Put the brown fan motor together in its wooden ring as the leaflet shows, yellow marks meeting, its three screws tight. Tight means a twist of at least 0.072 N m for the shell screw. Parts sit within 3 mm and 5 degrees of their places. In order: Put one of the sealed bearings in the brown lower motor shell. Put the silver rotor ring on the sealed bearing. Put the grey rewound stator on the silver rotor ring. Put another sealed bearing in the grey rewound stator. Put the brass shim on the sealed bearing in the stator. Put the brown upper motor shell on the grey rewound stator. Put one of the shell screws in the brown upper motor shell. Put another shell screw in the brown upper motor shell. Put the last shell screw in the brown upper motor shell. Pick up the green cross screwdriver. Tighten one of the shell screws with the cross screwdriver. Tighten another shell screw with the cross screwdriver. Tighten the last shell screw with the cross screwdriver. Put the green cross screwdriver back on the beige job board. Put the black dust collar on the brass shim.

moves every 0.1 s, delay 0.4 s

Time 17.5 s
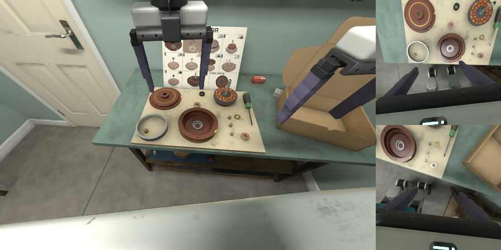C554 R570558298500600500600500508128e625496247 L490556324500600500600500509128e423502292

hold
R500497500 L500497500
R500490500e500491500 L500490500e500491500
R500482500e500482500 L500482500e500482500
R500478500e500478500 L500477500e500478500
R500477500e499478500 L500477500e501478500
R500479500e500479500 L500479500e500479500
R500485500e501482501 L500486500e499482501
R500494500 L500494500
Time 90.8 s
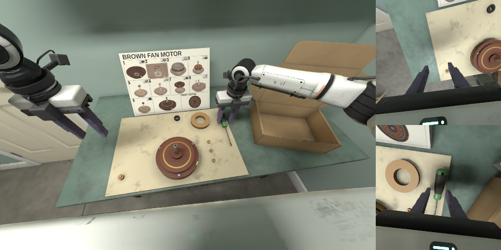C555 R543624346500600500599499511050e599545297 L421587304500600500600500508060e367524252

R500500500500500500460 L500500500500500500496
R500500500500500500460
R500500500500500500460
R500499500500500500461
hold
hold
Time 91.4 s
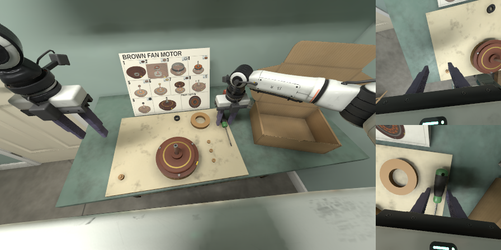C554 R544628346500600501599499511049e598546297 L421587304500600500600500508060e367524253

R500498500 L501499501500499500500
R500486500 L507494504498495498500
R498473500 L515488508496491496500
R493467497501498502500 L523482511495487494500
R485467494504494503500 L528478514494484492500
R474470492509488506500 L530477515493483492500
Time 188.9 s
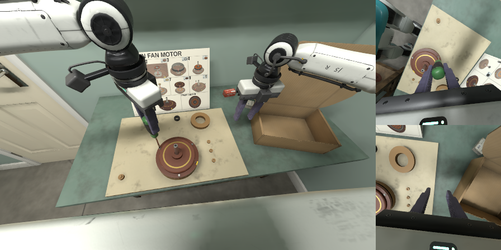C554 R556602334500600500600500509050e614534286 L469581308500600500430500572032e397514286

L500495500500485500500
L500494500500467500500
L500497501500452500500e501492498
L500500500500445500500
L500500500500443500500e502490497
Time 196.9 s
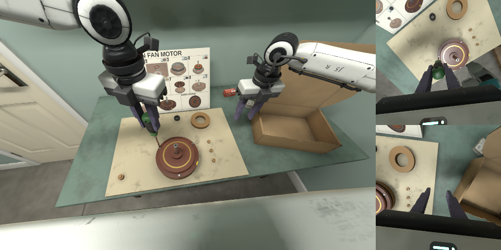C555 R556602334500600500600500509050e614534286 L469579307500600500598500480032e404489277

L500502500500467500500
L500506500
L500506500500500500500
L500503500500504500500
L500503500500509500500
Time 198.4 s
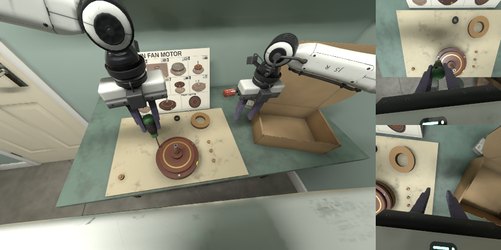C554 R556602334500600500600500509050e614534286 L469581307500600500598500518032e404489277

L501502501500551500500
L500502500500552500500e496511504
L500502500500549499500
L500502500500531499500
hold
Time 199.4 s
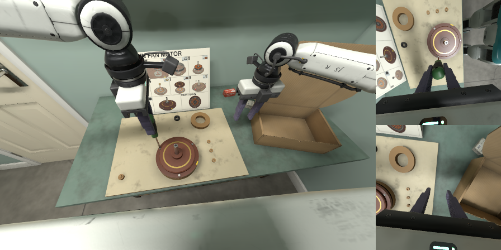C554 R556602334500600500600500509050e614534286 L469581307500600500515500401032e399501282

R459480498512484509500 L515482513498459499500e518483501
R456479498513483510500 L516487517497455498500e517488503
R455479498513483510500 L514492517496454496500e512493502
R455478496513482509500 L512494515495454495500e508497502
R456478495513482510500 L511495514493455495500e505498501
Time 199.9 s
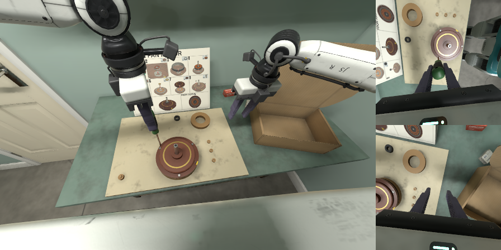C554 R546597333493599510598504521050e614534286 L470575309501600499541499409032e402497281

R457479494513483510500 L509495513491455494500e501500501
R459480492513483510500 L508494511489455493500e497501499
R460480490513482510500 L505495510486457493500e495504500
R462480488513482510500 L504496510483458492500e494508502
R463480487513482510500 L503498510480459492500e488519505
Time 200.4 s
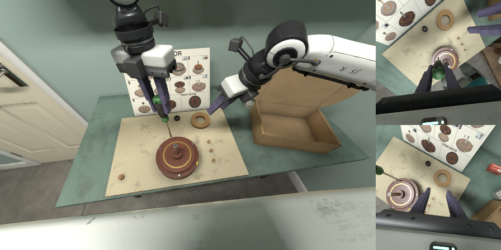C554 R519584331467590529581511557050e612533288 L479570318512599493597486482032e408493282

R464481487513483510500 L501500508478461492500e485525506
R469483489511485508500 L500502506476463492500e482531505
R475488491509488507500 L500503504476466492500e480533503
R478501498505494504500 L500502502485479495500e487521501
R480513505 L500501501495493499500
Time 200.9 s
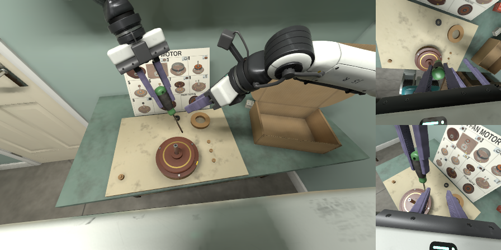C554 R500574326444575534558507581050e611534289 L481568323534592482580482557032e405498283

R484515508 L501500500
R488512507500500501500
R493507504
hold
hold
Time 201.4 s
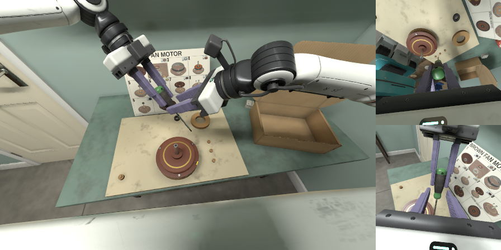C554 R484573324431565533543500590050e604539294 L481569325553581475543500590032e398510285

hold
hold
R500500500500500500460
R500500500500500500460
R500500500500500500460
hold
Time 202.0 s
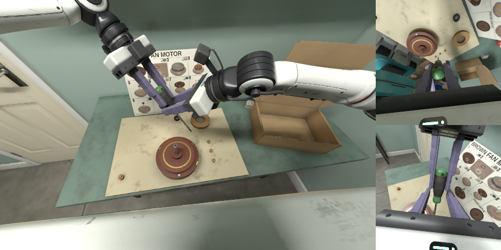C554 R482575326431564533543500590050e603540295 L481569325553581475543500590032e398510285

R500500500500500500468
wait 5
L500500499500500500518
hold
hold
L500500500
hold
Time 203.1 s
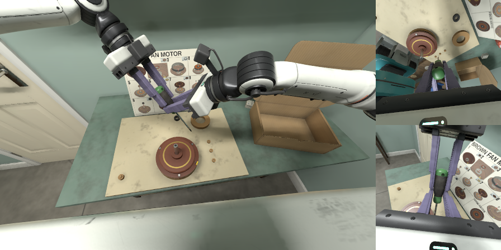C554 R482575325430564533542500591030e603540295 L481569325553581475543500590032e398510284

hold
L496493502
L488481506e497501498
L480476510e496502498
L476480512501501502500
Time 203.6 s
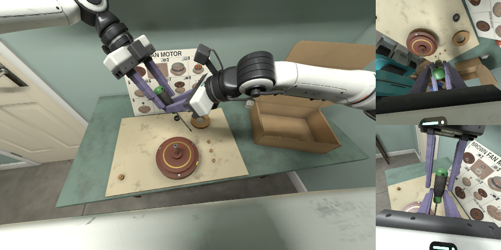C554 R482575326431564533543500590030e603540295 L481569325553581475543500590050e398510285

R509505504497504497500 L478500514503502506500
R525516510492511494500 L482531517506503511500
R537524515487516491500 L483553519508504514500
R543528517485519489500 L484558520508505515500e513508510
R545529517485520488500 L483557519509505515500e513508510
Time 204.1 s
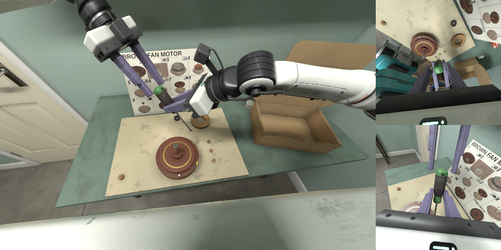C554 R482575326431565533543500590030e603540295 L472560330551582476544499590050e397509284

R546530516484520488500 L483557519509504515500e513511510
R546529516484521489500 L483557519509504515500e515511510
R546528516485521489500 L483556520509504515500
R546528515485520488500 L484550518509504513500
R545528514484520488500 L487542515507504511500
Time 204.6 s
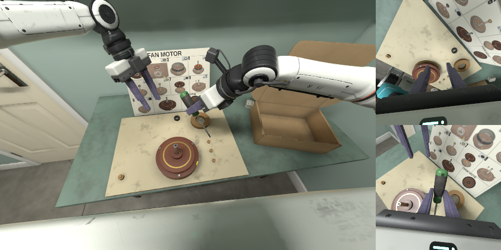C554 R507591335459586531574511566030e606539293 L462592342523596487552499585050e404515290

R544527513484520488500 L491528511505502508500
R543526512485520488500 L496511505
R535527510488517490500 L499501501
R524530507492511494500
R513531504497505497500 L500500500
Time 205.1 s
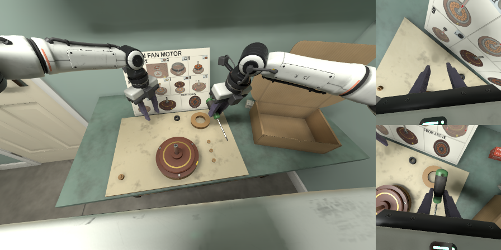C555 R532607343488599512595508529030e603539294 L454617350500600499558501581050e412523295

R505530502
R500524501e497506501
R499515500500500500500
R500507500
R500503500
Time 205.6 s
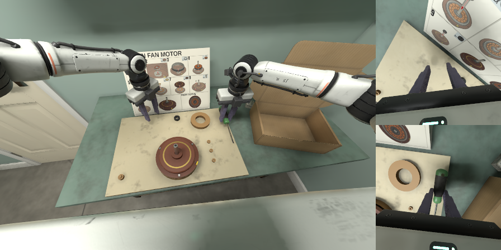C555 R544623346500600500599500511030e599545296 L454618351500600500558500581050e412523295

hold
hold
R500501500500500500530 L500500500500500500497
hold
hold
hold
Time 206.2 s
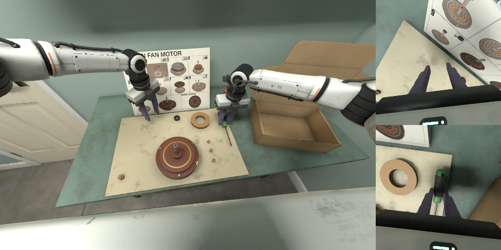C554 R544627346500600500599500510030e598545297 L454617351500600500558500581050e412523295

hold
hold
R500491500 L509501501
R500477500 L525501503e520500506
R500464494 L541500505e534503510
R499457484 L552499508e543508510
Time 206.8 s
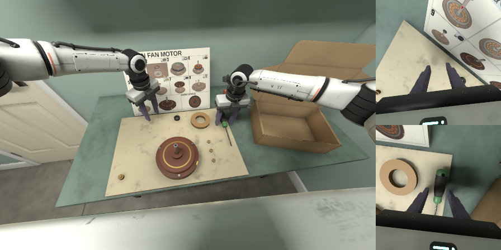C554 R544628346500600500599500510060e598546297 L454617351500600500558500581047e412523295

R497456474 L552500507e545510508
R496458467500501500500 L544501505e539509504
R495460464 L529500504
R495461463499501500500 L513500502
R495465466
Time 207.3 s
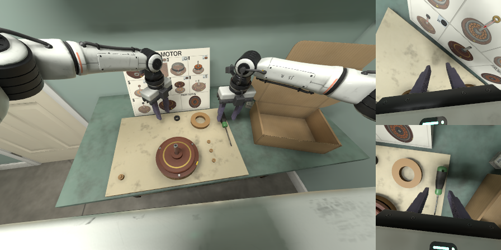C554 R543611341500600501599500510060e603538295 L473618353500600499558501581047e431526299

R496471472
R498481482498501499500
R499492492
R499499498499500500500
hold
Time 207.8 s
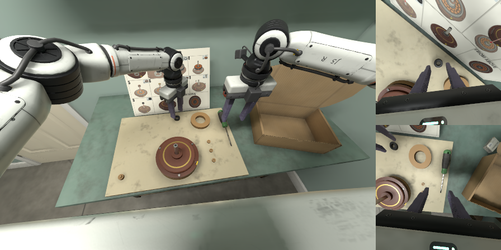C554 R541592324500600501600500509060e608531291 L484618354500600499558501581047e438528299

hold
L499512500
L498523501
L499524501
L500517501501500500500
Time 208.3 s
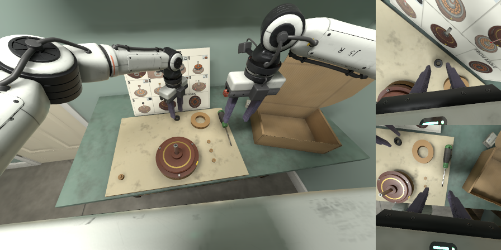C554 R540587319500600500600500508060e609529291 L484618354500600500558500581047e438528299

L500509500
hold
L500500500
hold
L500500500500500500460
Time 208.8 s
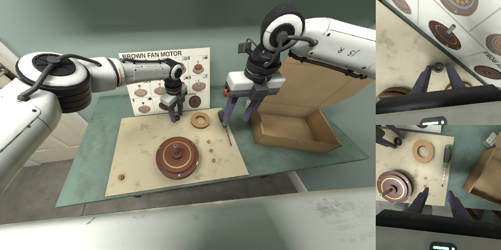C554 R540587319500600500600500508060e609529291 L483627355500600500558500581047e439534299

L500500500500500500460
L500500500500500500460
hold
L500500500500500500469
hold
L500498499
L501486494
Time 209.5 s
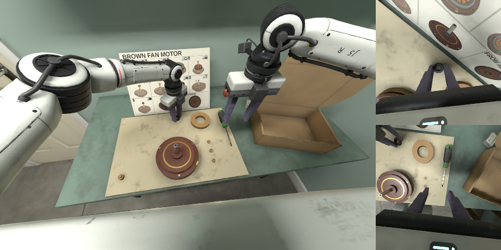C554 R540587319500600500600500508060e609529291 L483627355500600500558500581030e439534299

L501474486e486475500
L502468472e479464497
L502468458e475461494
L502468452e476462491
L503468451e480465489
L503468451e484468488
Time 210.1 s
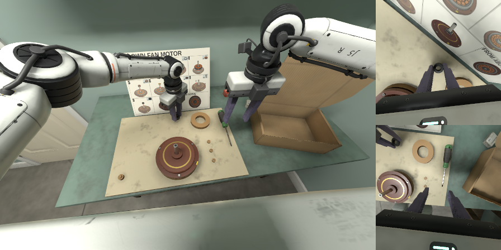C555 R540587319500600500600500508060e609529291 L484622352500600501558499581030e436529299

L503468451e487470487
L503470450e489472486
L504475450e492475487
L503485456e496482490
L502495464e499489494
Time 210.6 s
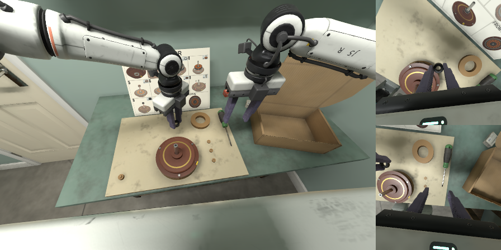C554 R540587319500600500600500508060e609529291 L485602324500600502558499581030e422504292

L502500478
L501500492
L501500498
hold
hold
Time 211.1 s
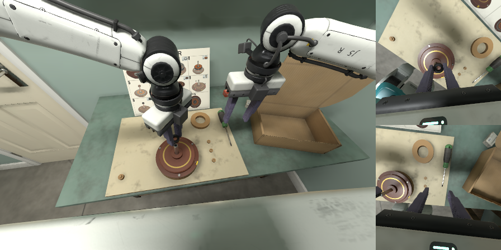C554 R540587319500600500600500508060e609529291 L486593302500600501558499581030e419495288

hold
L500504500
L500508500
L500510500
L500511500
L500517500
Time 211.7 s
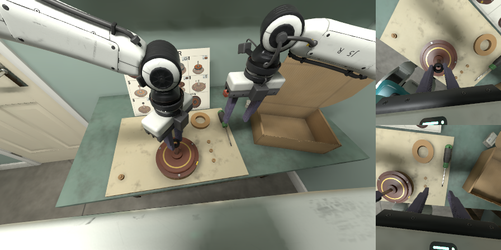C554 R540587319500600500600500508060e609529291 L487593300500600500558500581030e419495288

L500524500
L500527500
L500527500e507512507
L500520500e506509505
L500511500e503506503
